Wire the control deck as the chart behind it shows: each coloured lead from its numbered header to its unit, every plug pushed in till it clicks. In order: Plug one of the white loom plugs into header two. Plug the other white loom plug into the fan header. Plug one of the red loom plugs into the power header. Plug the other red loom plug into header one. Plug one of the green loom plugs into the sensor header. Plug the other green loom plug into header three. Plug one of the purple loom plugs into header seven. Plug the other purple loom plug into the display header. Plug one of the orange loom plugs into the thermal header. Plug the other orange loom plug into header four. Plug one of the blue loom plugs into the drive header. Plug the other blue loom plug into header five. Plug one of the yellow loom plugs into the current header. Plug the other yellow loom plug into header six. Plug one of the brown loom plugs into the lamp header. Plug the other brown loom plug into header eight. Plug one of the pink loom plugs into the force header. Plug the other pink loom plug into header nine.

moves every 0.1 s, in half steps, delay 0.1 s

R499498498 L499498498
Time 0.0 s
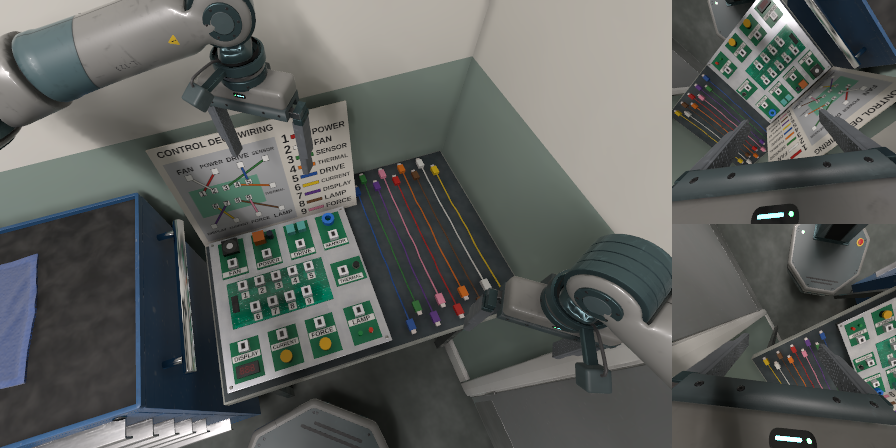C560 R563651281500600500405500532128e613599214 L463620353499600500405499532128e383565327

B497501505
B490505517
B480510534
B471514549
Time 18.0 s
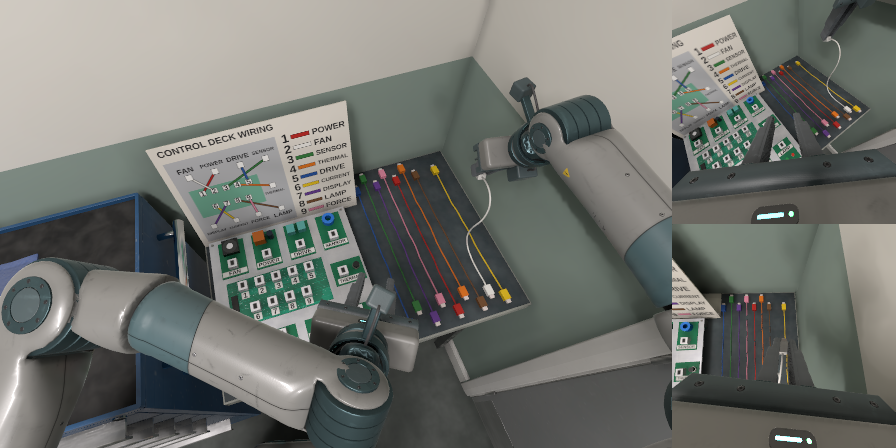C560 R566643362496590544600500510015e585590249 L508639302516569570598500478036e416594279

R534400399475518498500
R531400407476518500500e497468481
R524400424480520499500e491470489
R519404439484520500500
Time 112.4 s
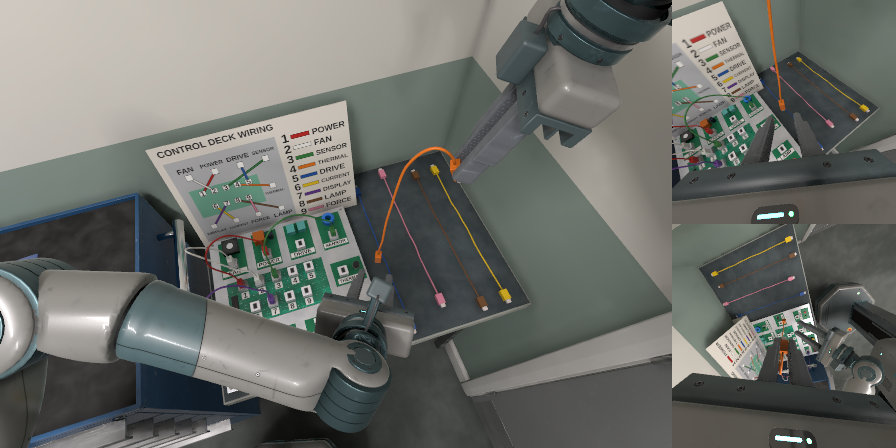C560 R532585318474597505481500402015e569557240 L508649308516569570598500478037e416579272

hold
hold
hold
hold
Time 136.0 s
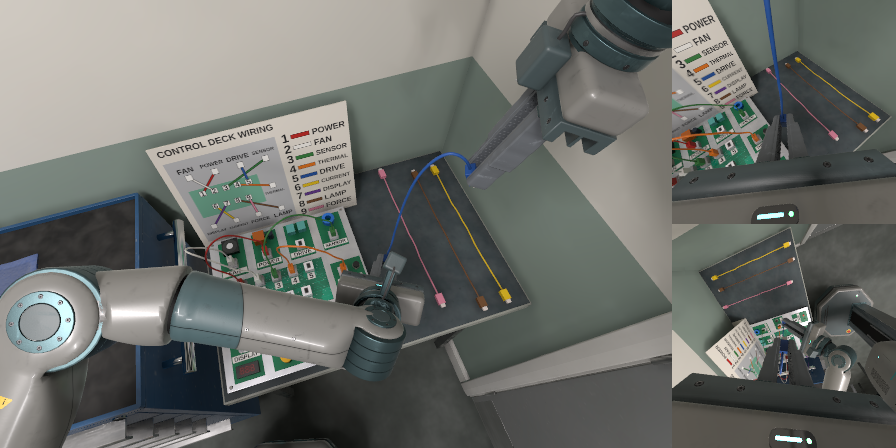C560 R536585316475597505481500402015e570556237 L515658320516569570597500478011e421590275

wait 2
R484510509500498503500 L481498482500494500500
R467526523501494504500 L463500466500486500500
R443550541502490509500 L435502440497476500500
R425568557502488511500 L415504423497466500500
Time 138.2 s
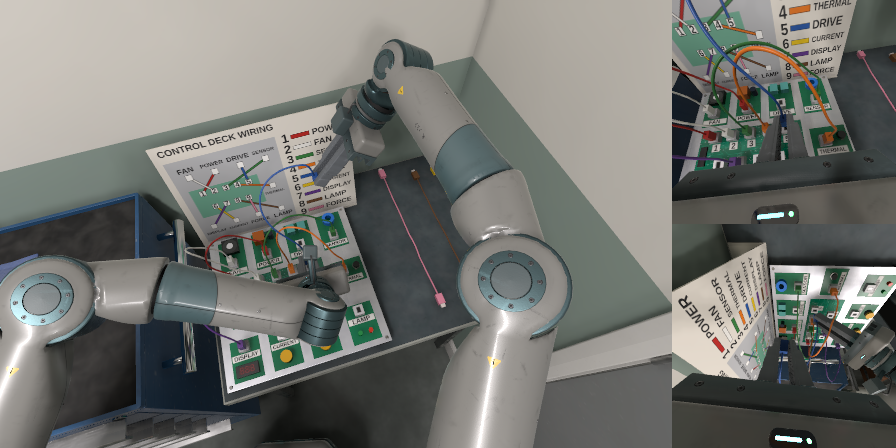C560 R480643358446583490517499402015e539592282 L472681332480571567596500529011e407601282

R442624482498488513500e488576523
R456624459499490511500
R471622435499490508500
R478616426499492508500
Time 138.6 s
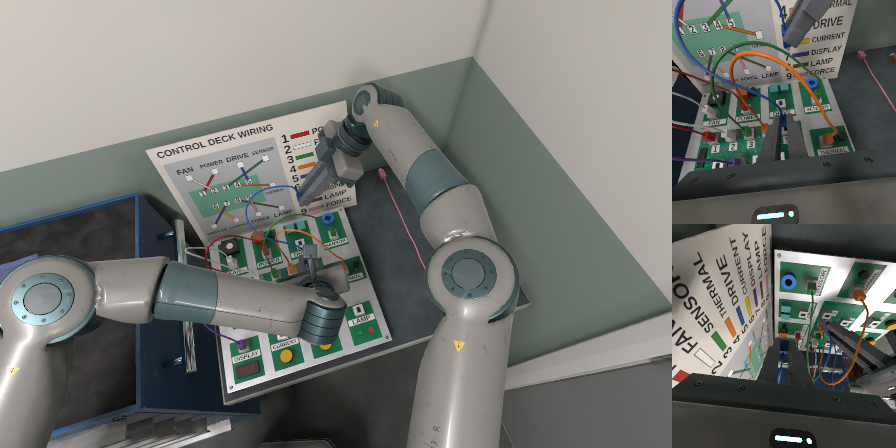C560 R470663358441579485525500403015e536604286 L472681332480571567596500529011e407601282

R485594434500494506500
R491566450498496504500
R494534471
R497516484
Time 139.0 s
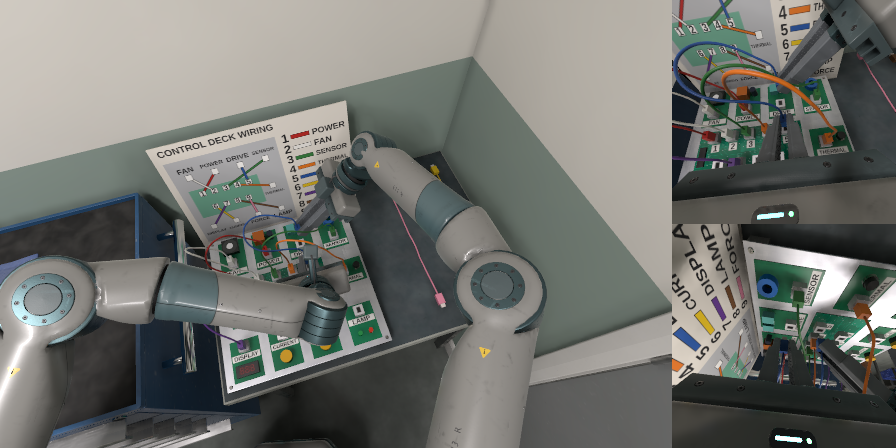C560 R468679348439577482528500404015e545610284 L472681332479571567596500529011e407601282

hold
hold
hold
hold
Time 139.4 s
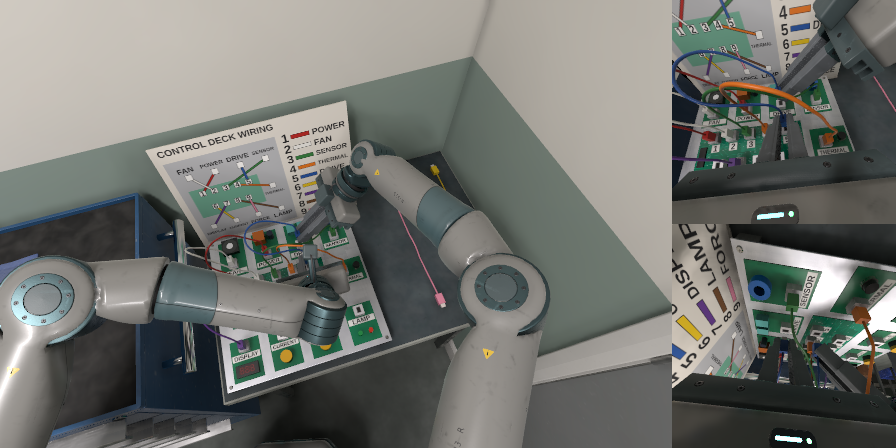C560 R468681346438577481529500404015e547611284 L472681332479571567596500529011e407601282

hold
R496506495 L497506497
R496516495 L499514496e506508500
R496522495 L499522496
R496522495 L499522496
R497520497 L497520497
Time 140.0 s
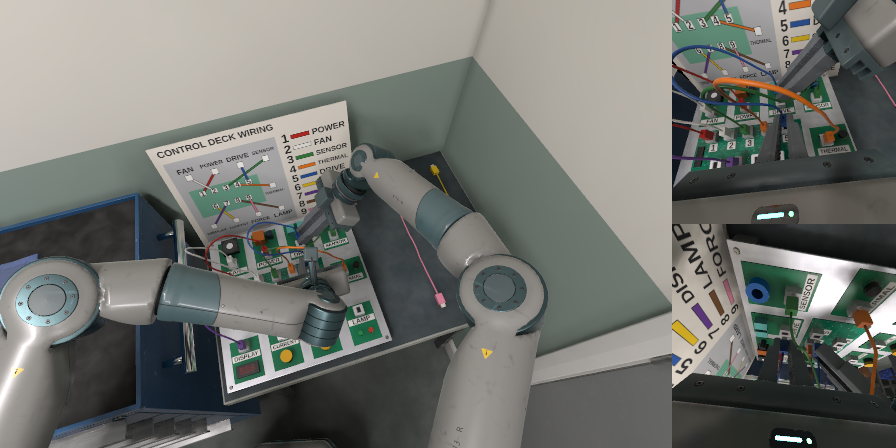C560 R467684346438577481529500404015e547612284 L472683331480571568596500529011e407601282

R497518497 L497518497
R497516497 L499516498
R500516497 L499516498
R500518497 L499518498
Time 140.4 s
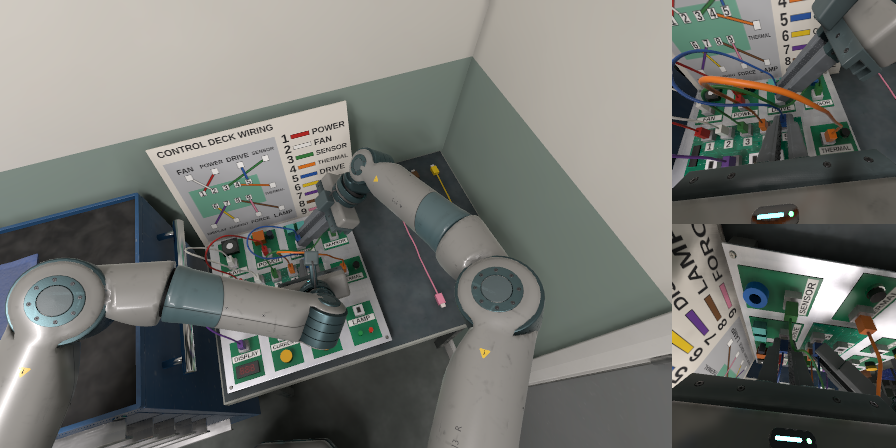C560 R467686346438576482529500404015e546614284 L472686331479570568596499529011e408603283

R500522497 L499520498
L499520498
hold
R497512497
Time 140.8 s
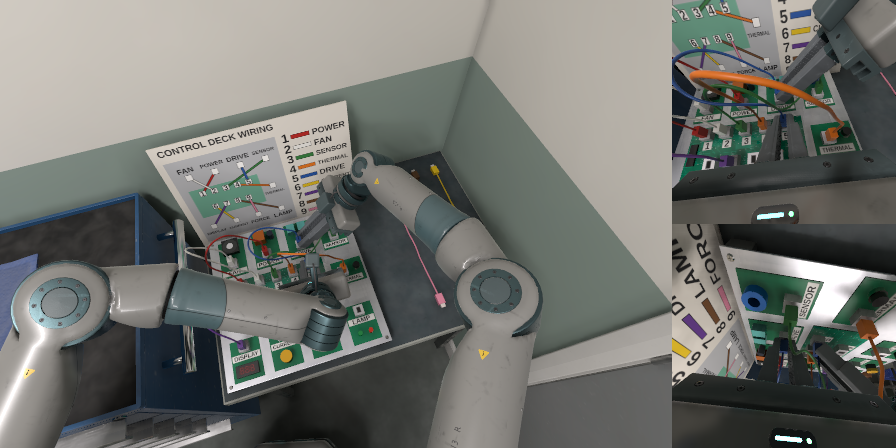C560 R467688346437576482529501404015e546616284 L472687331479570568596500529011e409605283

hold
hold
R497506497500498497514 L499506498497500500515
R497502497500498497511 L499502498496502498511
R499498496 L499496498
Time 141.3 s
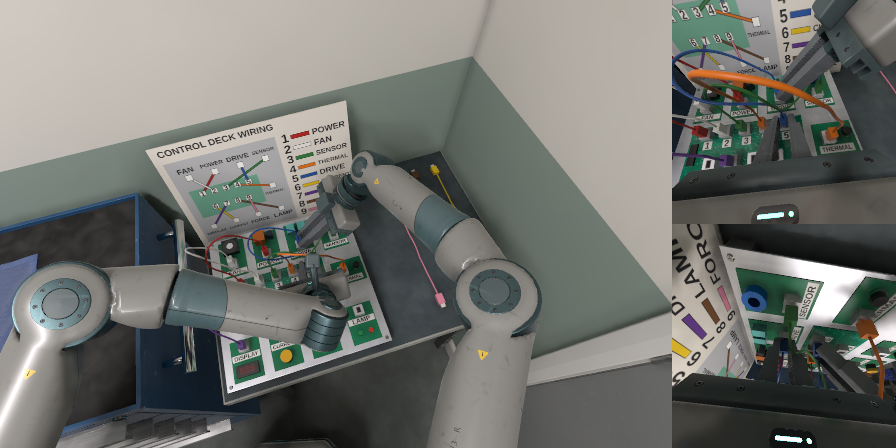C560 R467688346438576481529500404015e546616285 L472688331479570568596500529024e409605283

R500494497500500497500 L497484497499500498500
R513478500 L501476489
R530458504500500497507 L505466475
R558432497503494492500 L510456457
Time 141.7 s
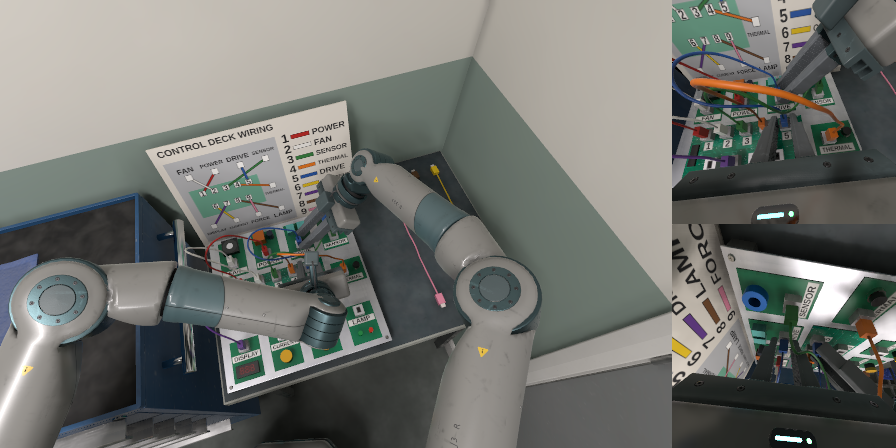C560 R468687346438576481529500404022e546615285 L472686331480571567596500529022e408604283

R582414488507488486495 L516446442
R598406476509482479500 L518440432
R606404467510476475495 L519438428e522456483
R612408464511474470500 L520440425
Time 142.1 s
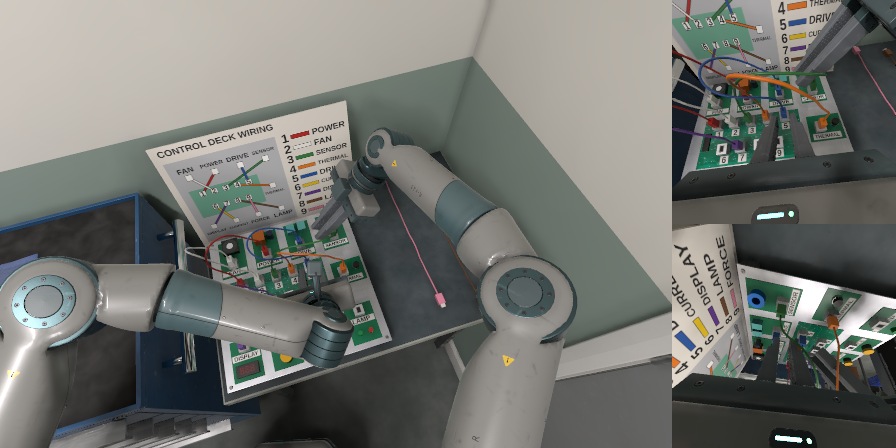C560 R481674345445581480535501406012e551607281 L475678322480571568596499529022e409599281

R617414467514470467500e516422470 L520440425
R622424479515468466500e509428471 L520442422
R625436492518468466500 L520442422
R626450508521466466500 L521440424500502500500
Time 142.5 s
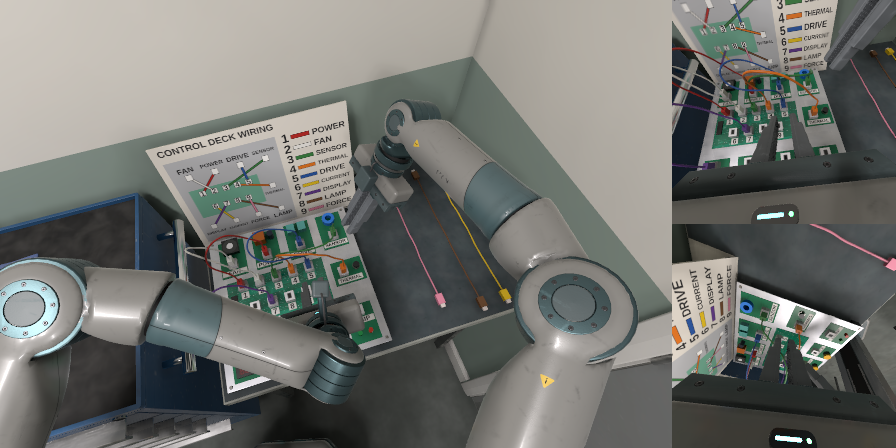C560 R499661341463591480550501413012e556594276 L478669311480571568596499529022e413592278

R628460519521466466503 L522438428
R627472531524466466500 L525434431500504500500
R626480539525468468500 L527430437500506500500
R623486547526468469500 L531424444500508500500
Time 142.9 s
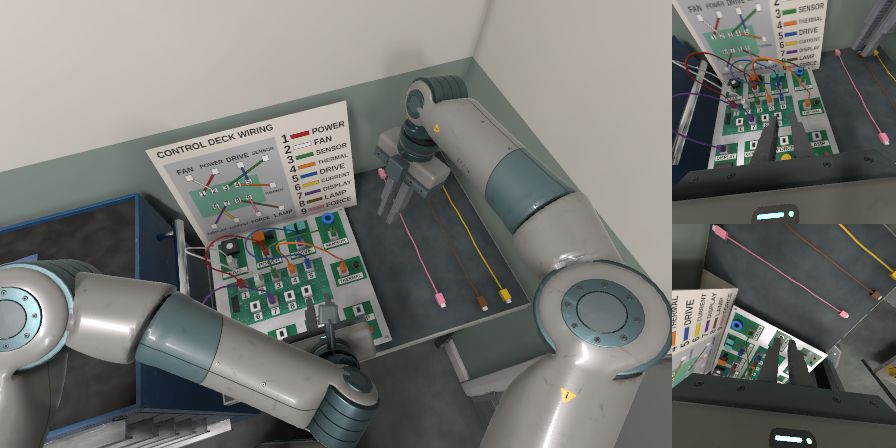C560 R519655344482597486565501424015e557588272 L482660300481571568596499528022e417585275

R620494553528468471500 L533420453501512502500
R611500555530466471500 L535416464501516502500
R601504558532466473503 L539414477501520502500
R589508560533466474500 L542414490500522500500
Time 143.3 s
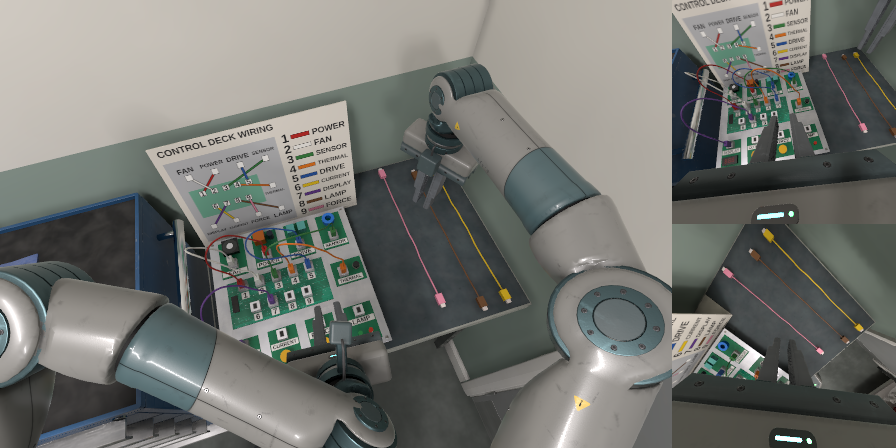C560 R538655353498600499577501436016e559586270 L488647293485571569598500521022e419578271

R578512562534468476500 L544418502502526499500
R566518564534468478500 L547430512502530499500
R555524566535468480503 L550446518503532500506
R546528569537466481500 L549470523503534500500
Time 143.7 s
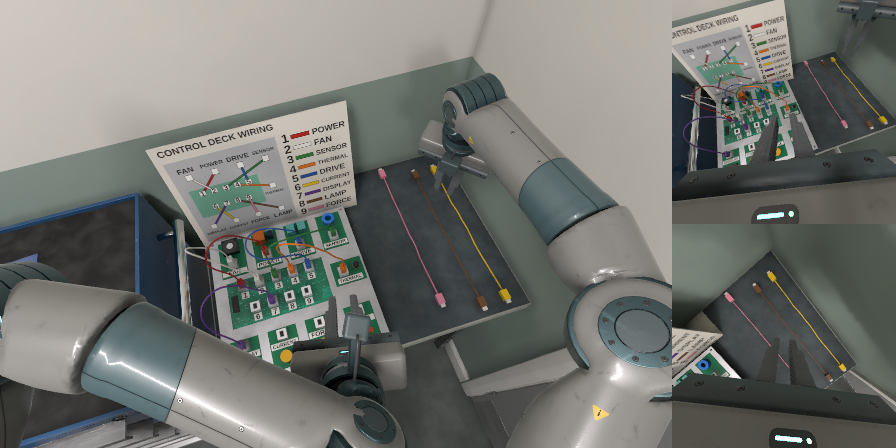C560 R551657363509598518587501451021e564588268 L495635293495570571600500507022e418572268

R535532568538466483500 L549492529503534500506
R525536568538466486500 L549514532502534499500
R516540571539468487504 L546526535502532499500
R509544572541468489500 L538528528502528499500
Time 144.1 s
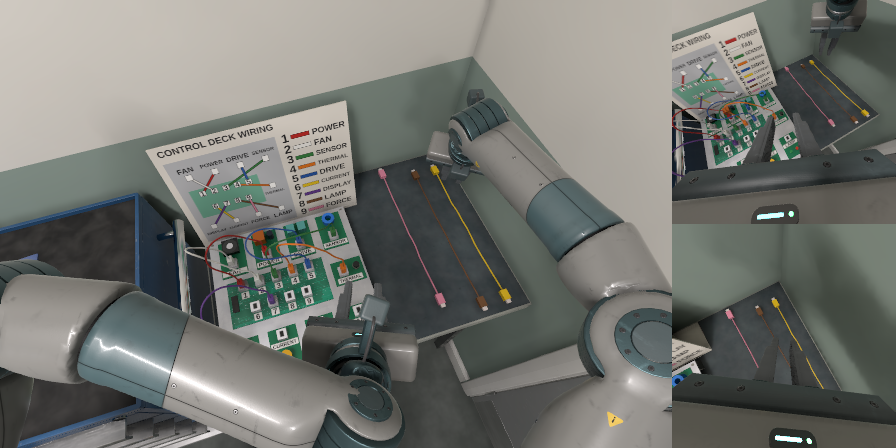C560 R557663374513592538595500468025e569592266 L503634298508570571599500489034e417573269

R507546573539468490500 L528522520502522499500
R505550573540466492500 L516514510
R505554573540466494504 L508506503502506499503
R502566575541466496500
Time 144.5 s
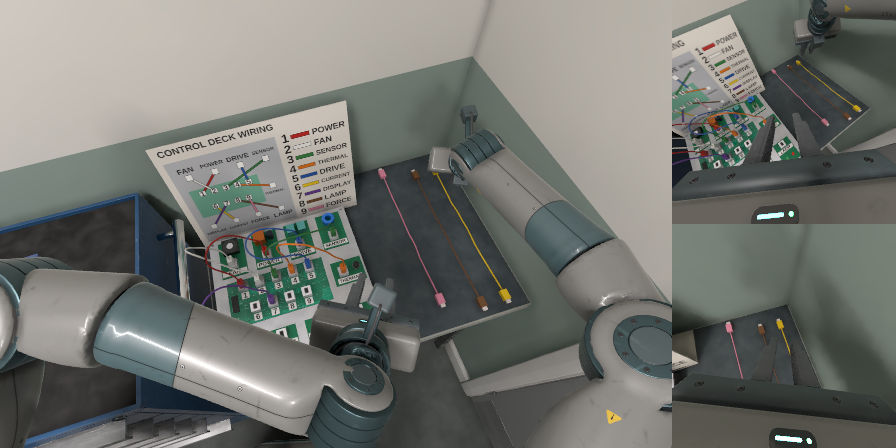C560 R558672387508579560599500488029e574601265 L508638302516570570598500478037e415578272

R502574575540468497500
R500572564534474500500
R498560547524482500500
R497536527517490501500
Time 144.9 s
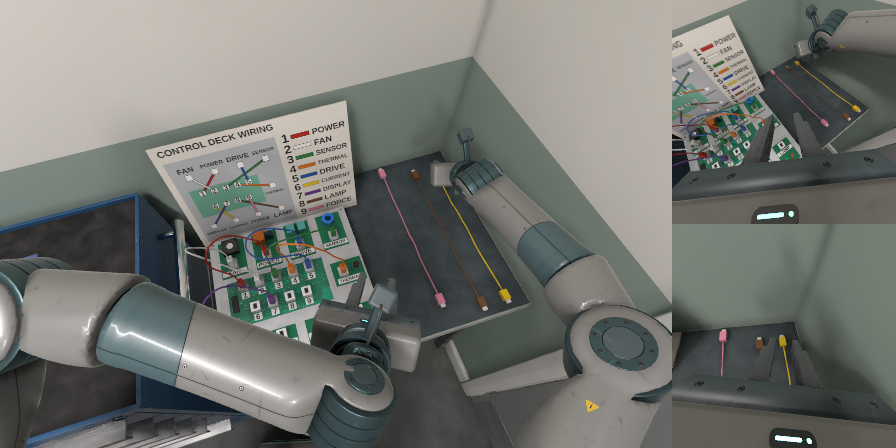C560 R559683398498567574600500503029e575614267 L508638302516569570597500478037e415578272

R498516513
R497504503e494510505
Re492502507
hold
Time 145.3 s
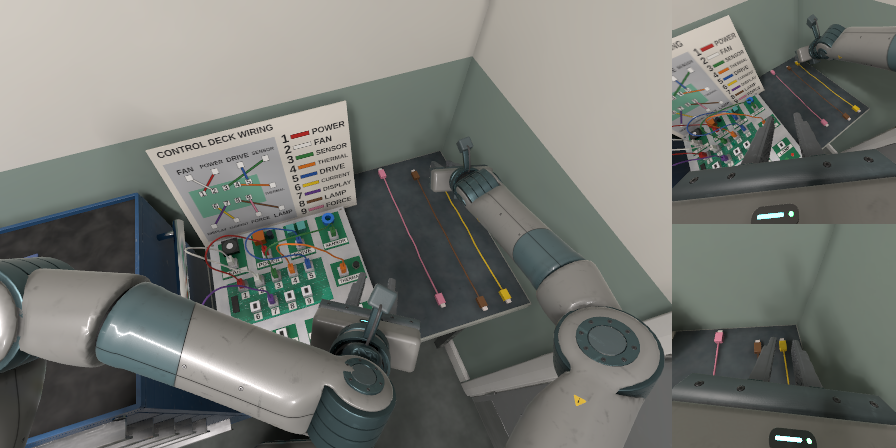C560 R559685400496564577600500505029e574616268 L508638302516569570597500478037e415578272

hold
hold
R498514507500498500500 L497498497
R497532518
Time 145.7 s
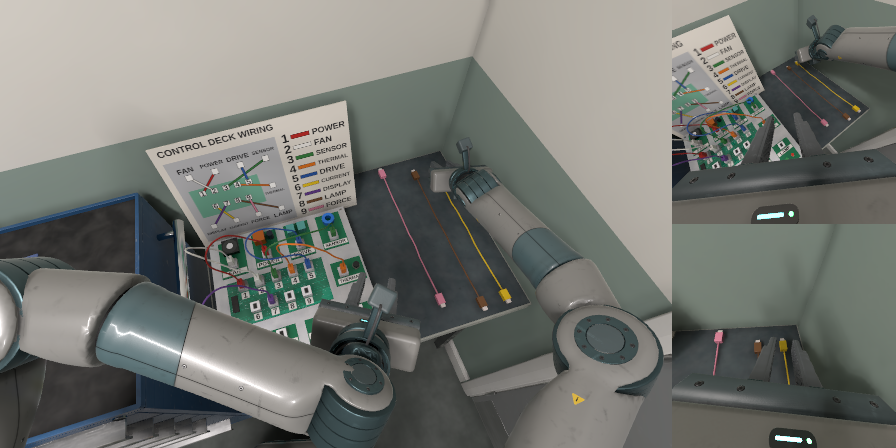C560 R558686400496564577600500505029e574616268 L508638302516569570598500478037e415578272

R496554530
R496564535500498500500
R496558530
R499542520
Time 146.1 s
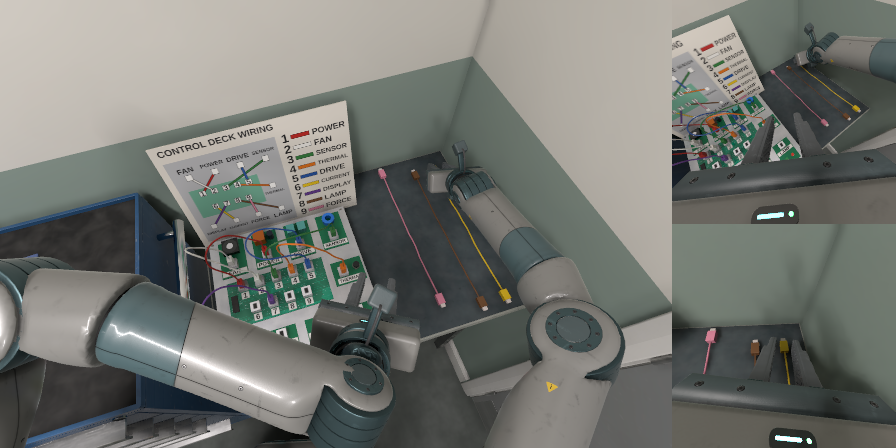C560 R558694405495564576600501506029e570622272 L508638302516569570598500478037e415578272

R498520510
hold
hold
R497498497
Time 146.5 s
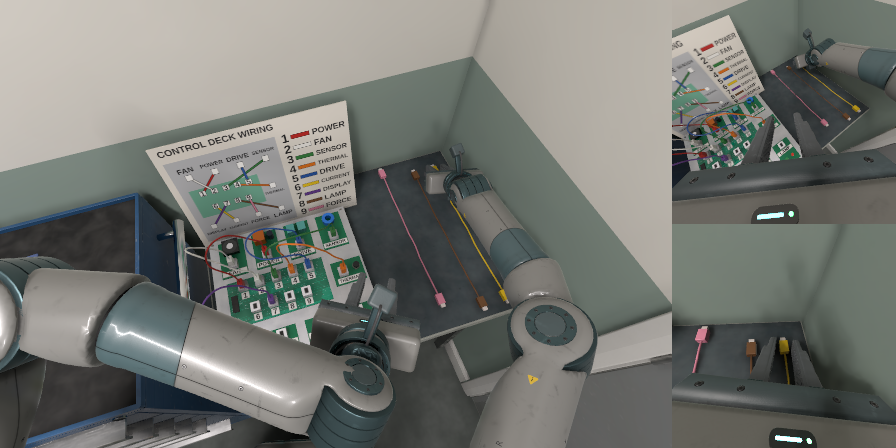C560 R558698407495564576600501507029e566628274 L508638302516569570597500478037e415578272

hold
R497498497499500498471
R497496497
hold
hold
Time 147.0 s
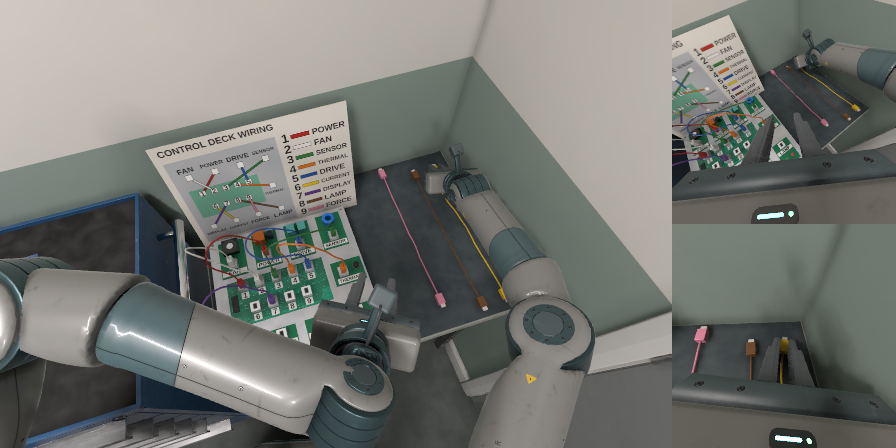C560 R558698408495565576600500507015e566628275 L508638302516569570597500478037e415578272

R498486494
R498470491
R501446480497500500500
R505426464493500498500
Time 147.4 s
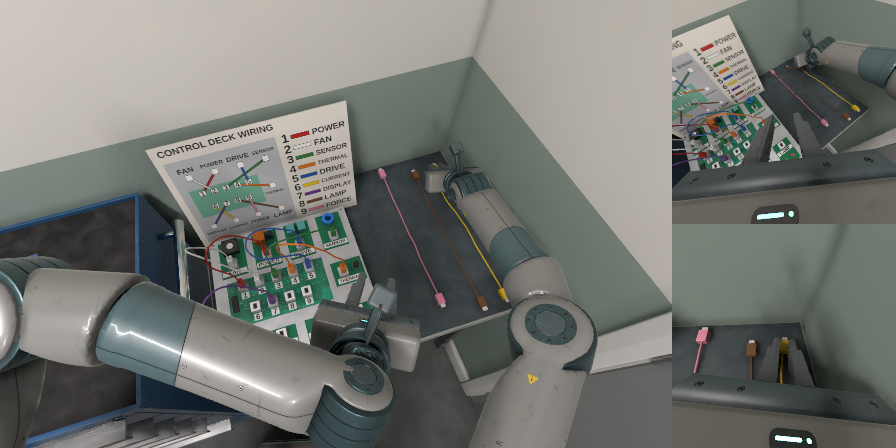C560 R558696407495565576600500507015e566627274 L508638302516569570598500478037e415578272

R508410442489500499500
R514404422482502500500
R518402408479502500500
R521400402476502500500
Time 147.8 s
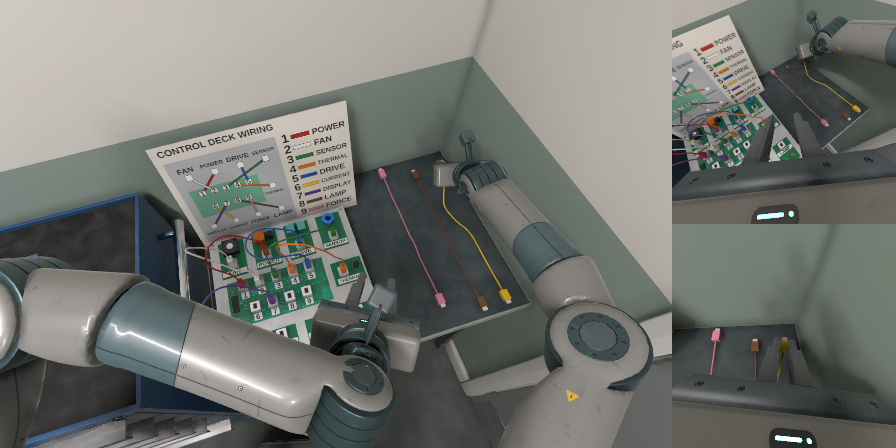C560 R561683399496569572600500506015e573617269 L508638302516569570597500478037e415578272

R523400398475502498500e542428448
R523402398473502499500e535430449
R523402398473504499500
R523402398473504499500
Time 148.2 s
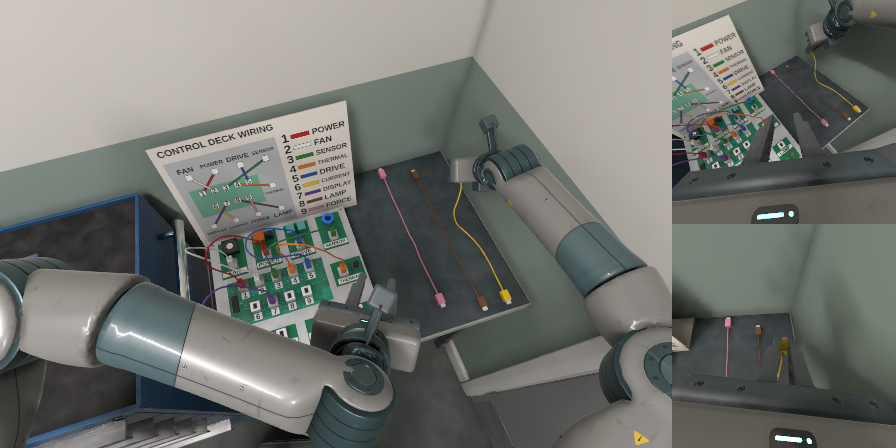C560 R564668384497578563600500505015e581605259 L508638302516569570597500478037e415578272

R525402397473504499500
R525400397473504499500
R524400400473506499500
R523400398473506499500
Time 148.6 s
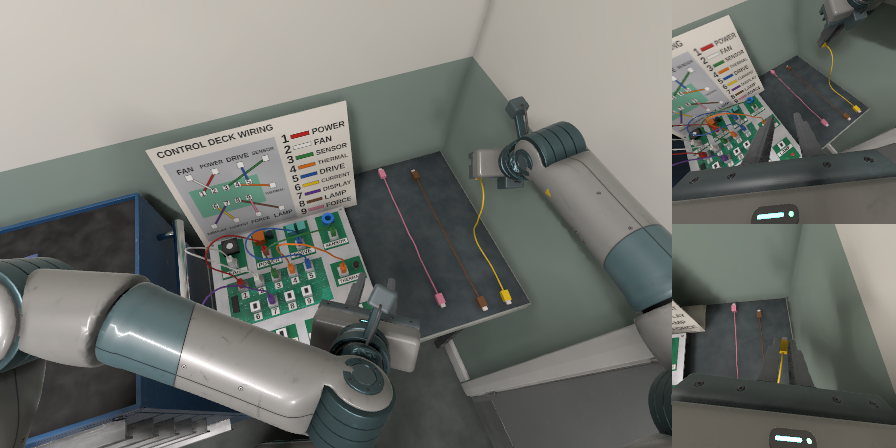C560 R569653369499585552600500502015e586596251 L508638302516569570597500478037e415578272

R524400400473506499500
R523400398473508499500
R523400401474508501500e496452474
R522400407474508501500e490450479
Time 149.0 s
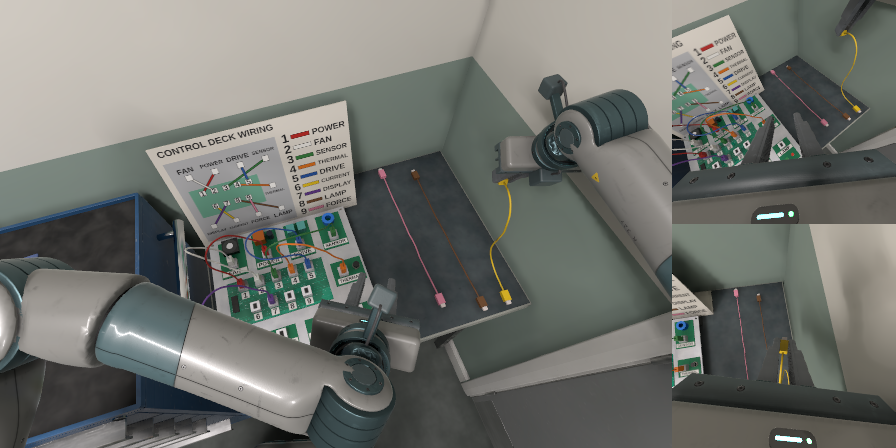C560 R573638354501592540600500498015e588589244 L508638302516569570597500478037e415578272

R520400419477508501500
R515400434482508500500
R509408452487510500500
R505424472490512501500
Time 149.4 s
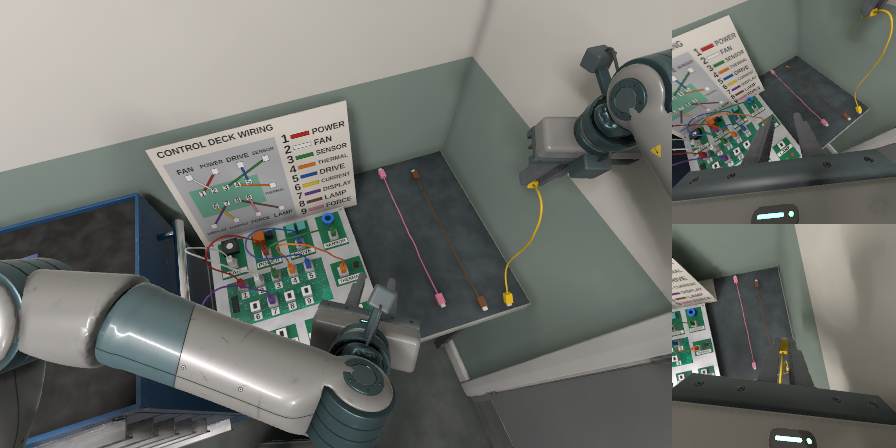C560 R577623342502595530600500494015e587582240 L508638302516569570598500478037e415578272

R505438485493512501500
R505448493494512500500
R500452497496512501500
R496454495497512500500
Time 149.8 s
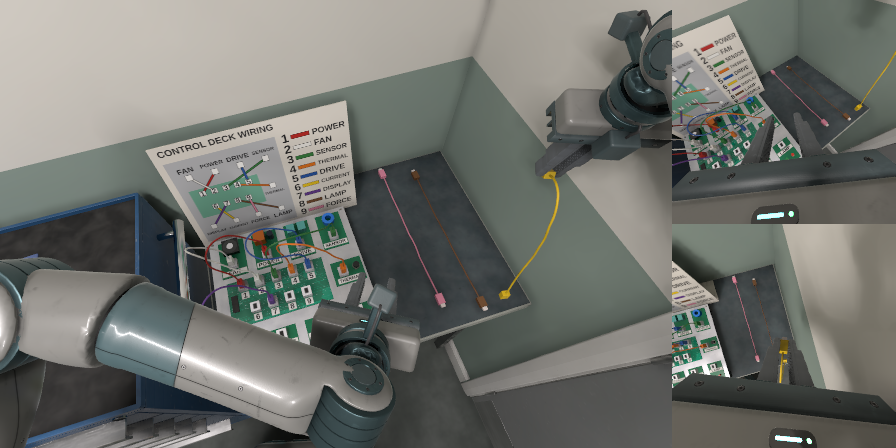C560 R578614339503597526599500487015e584577241 L508638302516569570598500478037e415578272

R489456496497512500500
R485456497496512498500
R477458498494514500500
R470460496494514500500
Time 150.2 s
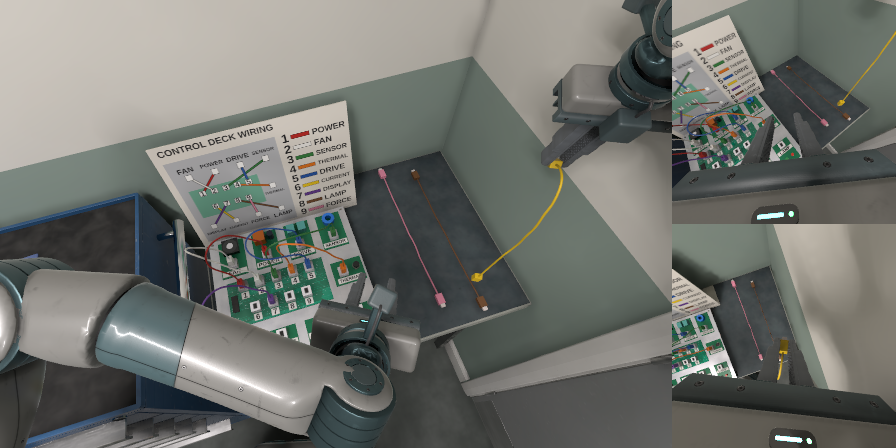C560 R577607339505597524598500481015e580573243 L508638302516569570598500478037e415578272

R462462496496512501500
R455464497497512500500
R449464496496516501500
R448466495494526502500
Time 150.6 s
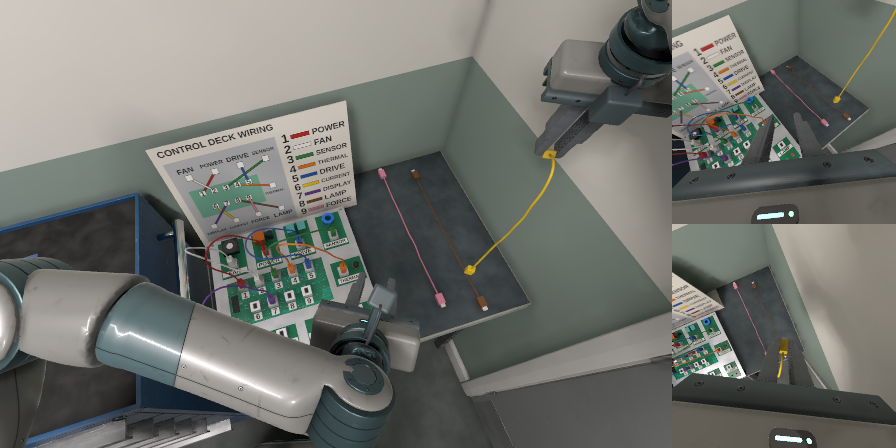C560 R571602339506598521597500474015e574569246 L508638302516569570598500478037e415578272

R447466493490534504500e441470533
R448468489487542506500
R446470486485546507500
R442470484485548507500
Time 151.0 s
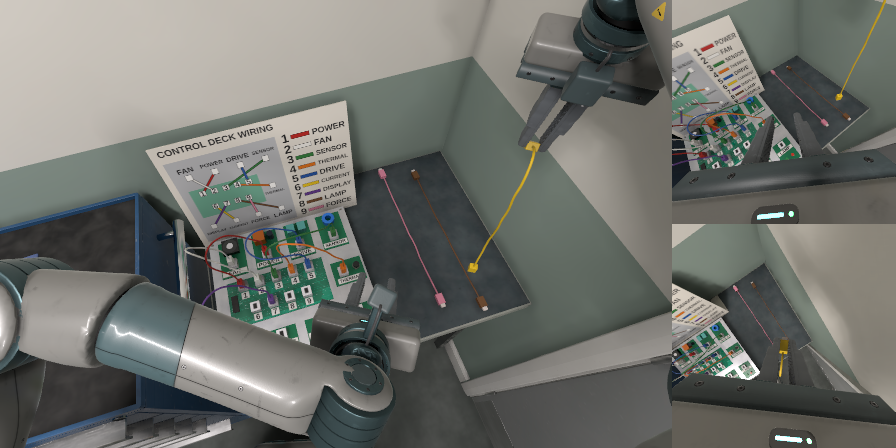C560 R563597339507599514590500457015e567564250 L508638302516569570598500478037e415578272

R439472481487550509500
R435474480487550509500
R435476477488550510500
R435476474488548510500
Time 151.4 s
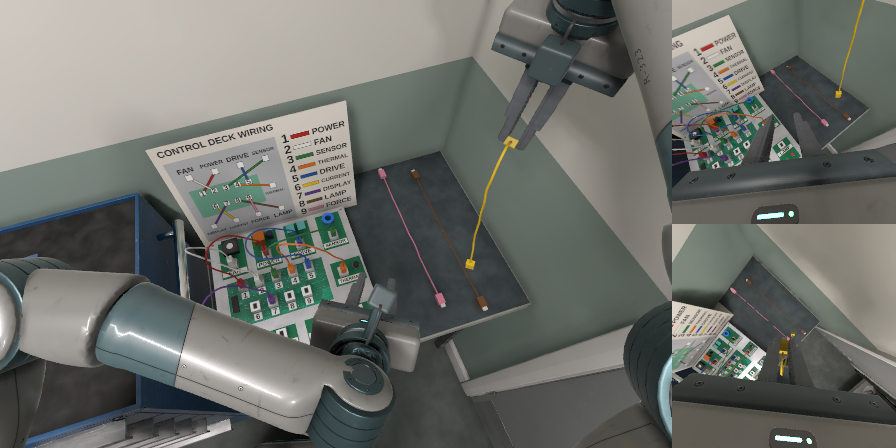C560 R554593336505600505575500434015e558561254 L508638302516569570598500478037e415578272

R435478471489548512500
R438478471489550512500
R441480469491550513500
R446482468492550515500
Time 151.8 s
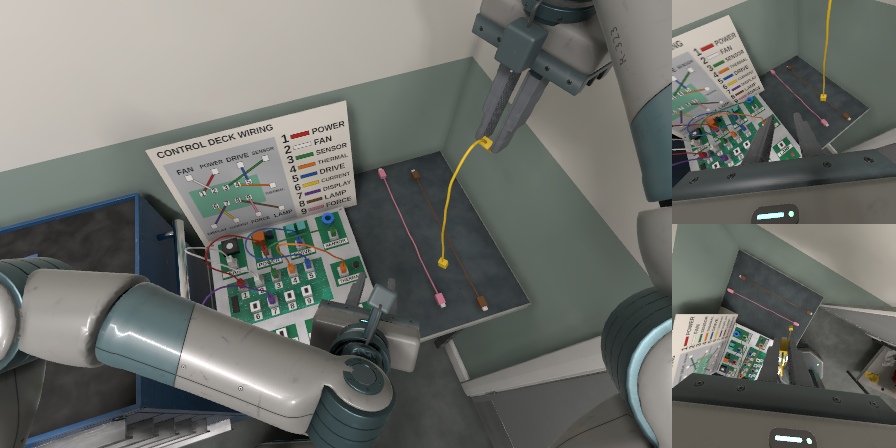C560 R545590332499600499555500416015e553559256 L508638302516569570598500478037e415578272

R450484467495550515500
R456484464495550515500
R460484463495550515500e520490475
R464486462496550517500e528490468
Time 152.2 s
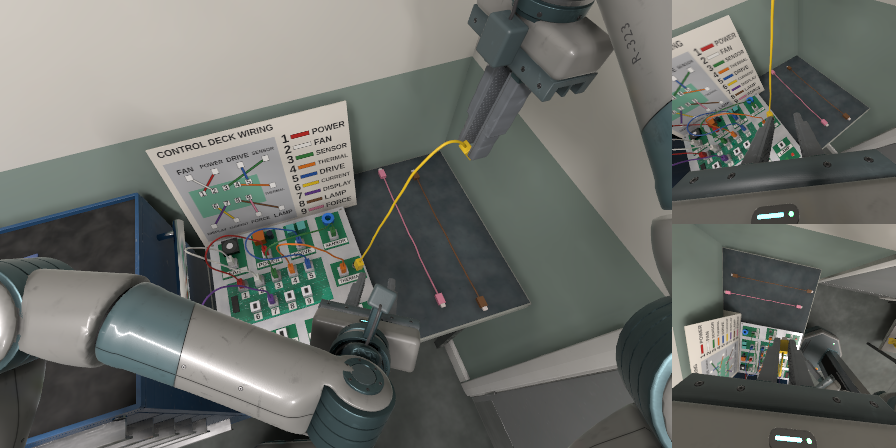C560 R537587328491600497530500405015e554557254 L508638302516569570597500478037e415578272

R469488461496550517500
R476490460499550517500
R480490462499546517500
R486492465500542516500
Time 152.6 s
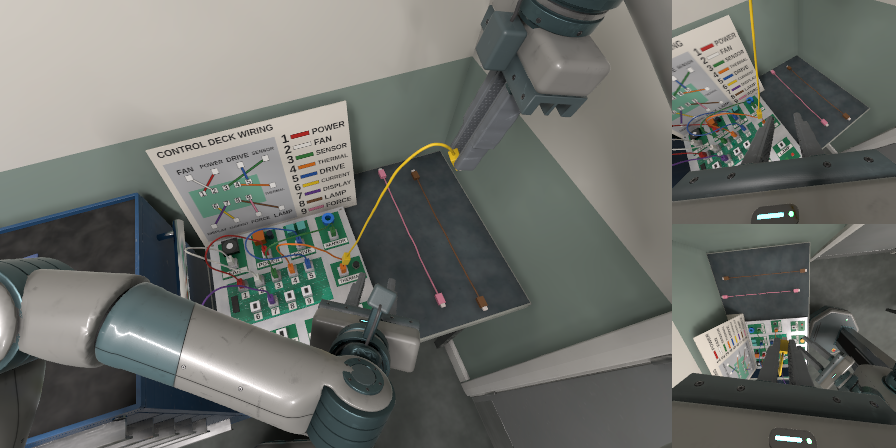C560 R533586322482598500503500400015e560556248 L508638302516569570597500478037e415578272

R487492469500534513500
R490494477501526510500
R491494484500518506500
hold
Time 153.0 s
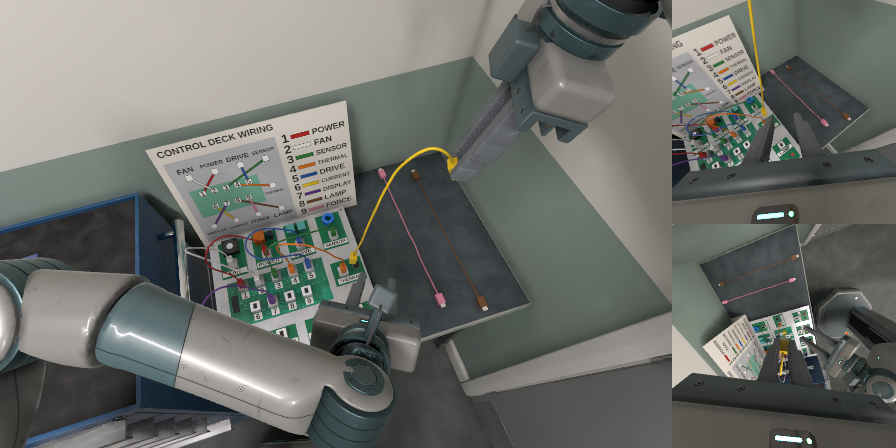C560 R532585318475597504485500401015e566556241 L508638302516569570597500478037e415578272

hold
hold
R499498496
R499498496501500502500
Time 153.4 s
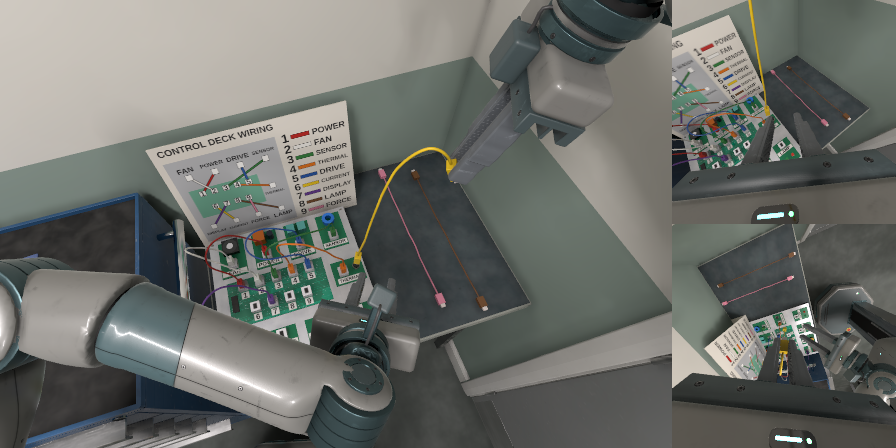C560 R531585317475597504482499402015e567555240 L508638302516569570598500478037e415578272

hold
hold
hold
hold
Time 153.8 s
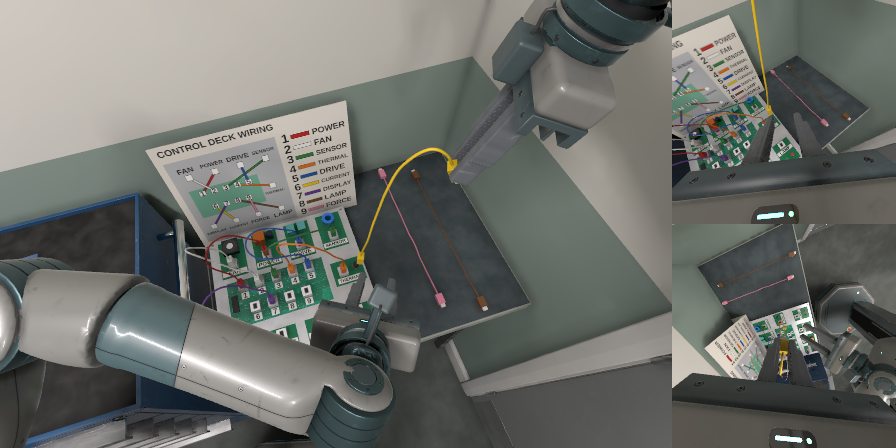C560 R531585317474596504482500402015e568556239 L508638302516569570598500478037e415578272

hold
hold
hold
hold
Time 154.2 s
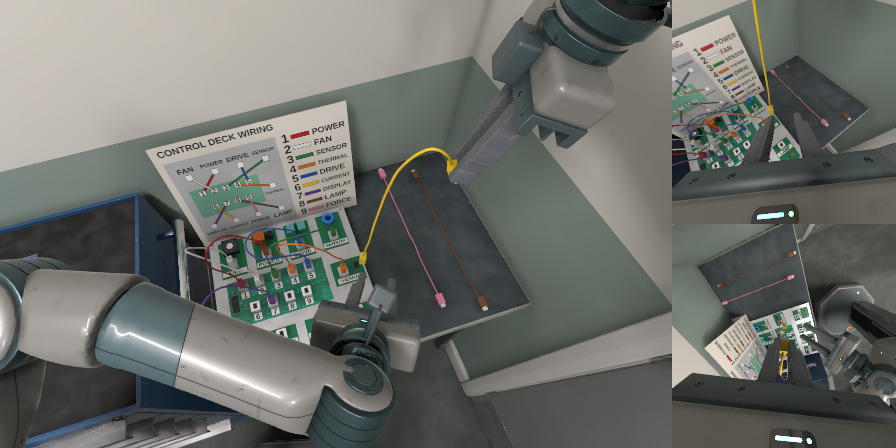C560 R531585317474596504482500402015e568556239 L508638302516569570597500478037e415578272

hold
hold
R486498496 L492514507
R478498496 L485532516
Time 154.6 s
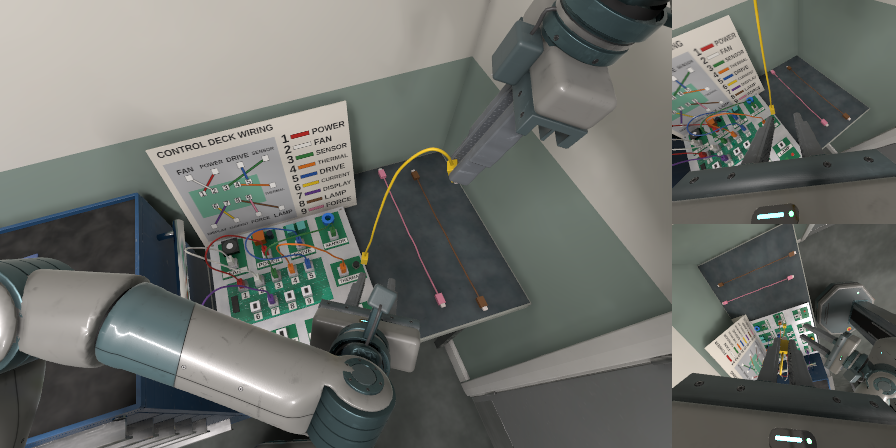C560 R531585317474596504482500402015e568556239 L508638302516569570597500478037e415578272

R469498495 L471560530e477534522
R469496495 L463576540e471542528
R476496497 L465574539
L472560529
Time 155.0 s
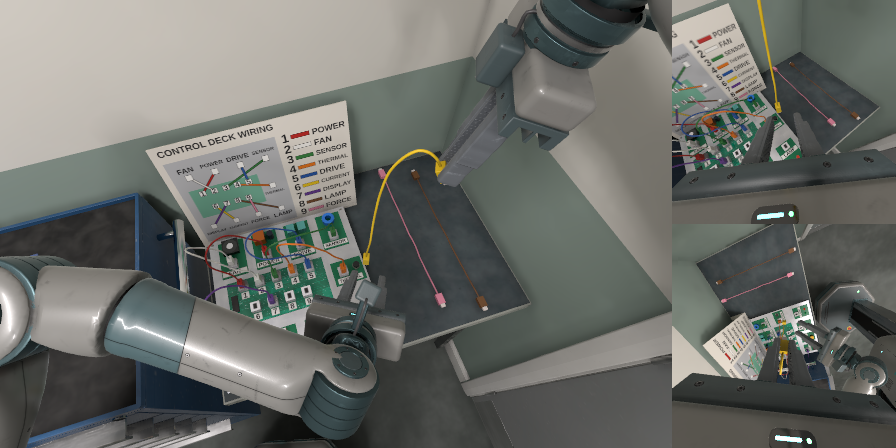C560 R527585317474597504482500402015e567555239 L504648307516569570598500478037e412582275

L483536517
hold
hold
hold
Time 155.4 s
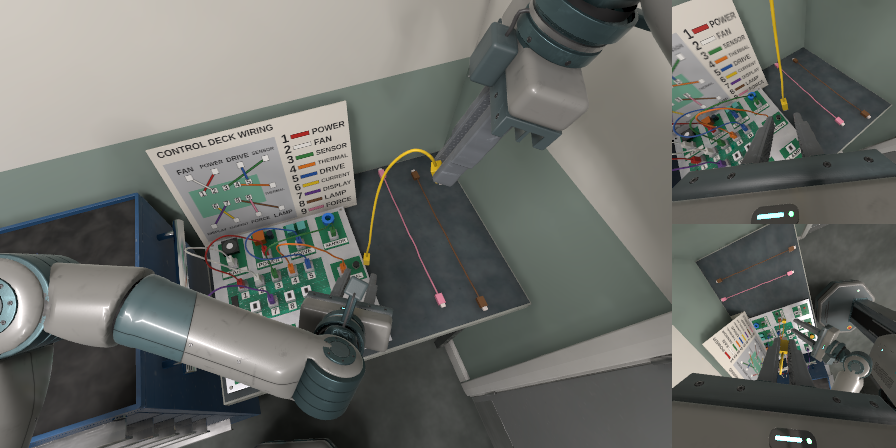C560 R526585317474596504482500402015e567555240 L502654310516569570597500478037e410586277

hold
R497498497 L502502511
L507506526
L513512542
L513514549500502500500
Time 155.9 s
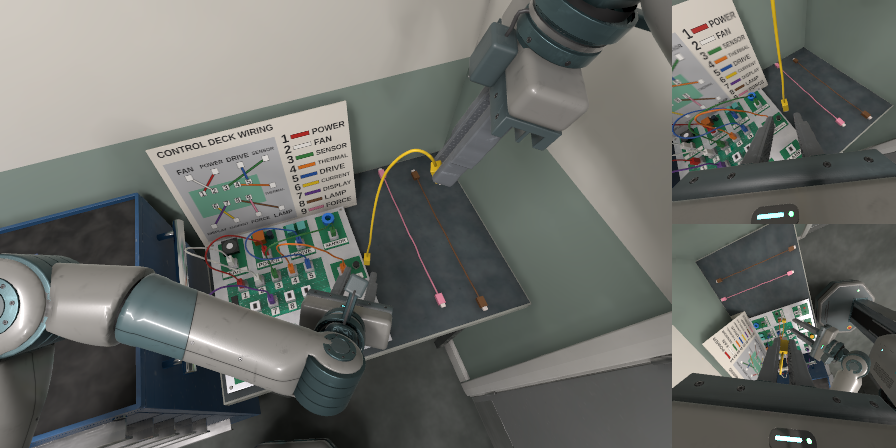C560 R526585317474596504482500402015e567555240 L502654312516569570598500478037e410587278

L512514548
L510510536
L504506520500500500500
hold
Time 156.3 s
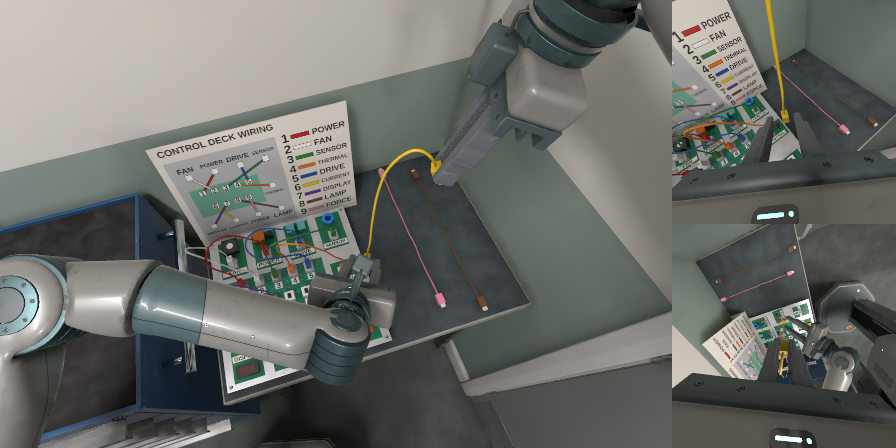C560 R526585317474596504482500402015e567555239 L504657320516570570597500477037e411591279

L498498501
hold
L497498500500500500463
hold
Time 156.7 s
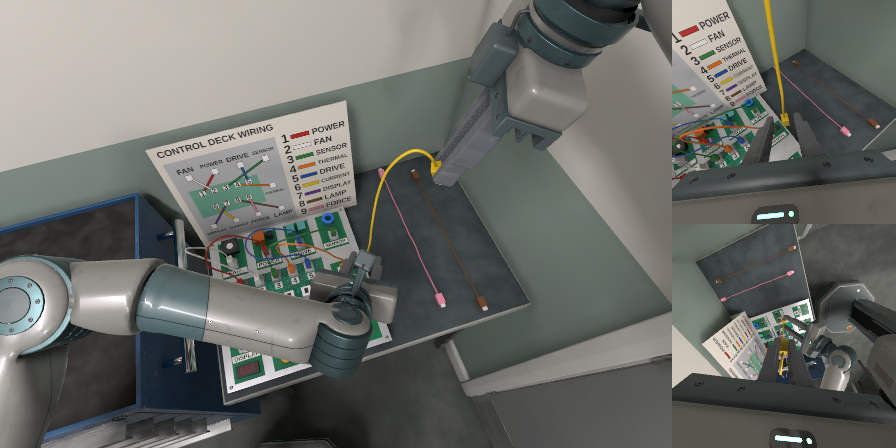C560 R526585317474596504482500402015e567555239 L505657320516570570597500477037e411591279

hold
hold
hold
hold
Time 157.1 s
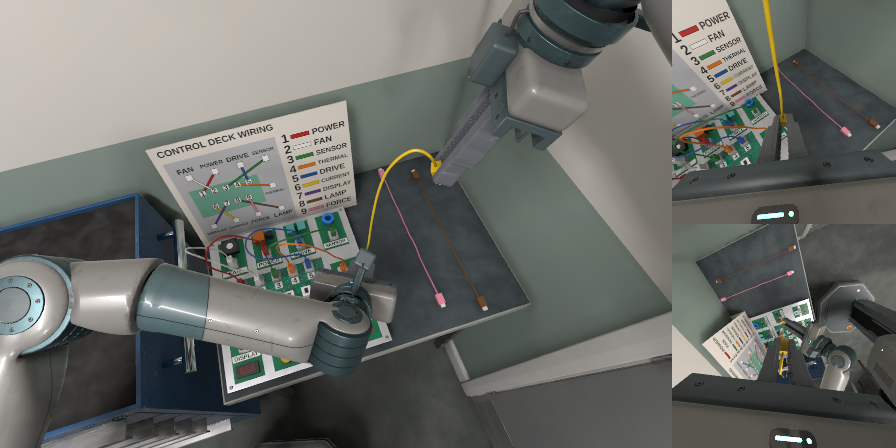C560 R526585317474596504482500402015e567555239 L505657321516570570597500477011e411592279

R490518488501498502500 L496492474500498500500
R480540477501494504500 L494484450500494500500
R470572462502488509500 L492476412500488500500e524470482
R461598449502484514500 L492468383500484500500e537460473
R455616441502482517500e585582482 L489464364500482500500e548456467
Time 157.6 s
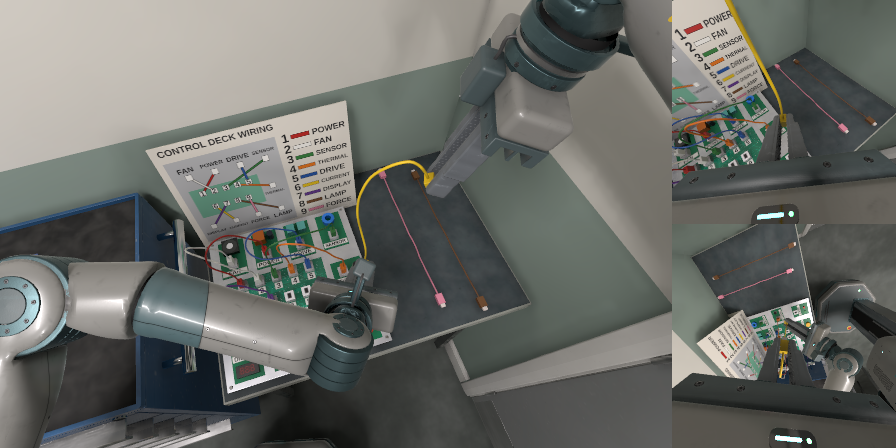C560 R524590315473596504484500401015e571557238 L504656315515570570598500480011e412589278

R451624440501480520500 L481464358500480500500e554458464
R449624438501480520500 L468466359498476501500e551458464
R448626439501480520500 L452470365498472501500e550456460
R446626438500480521500 L428474377498468501500e535434451
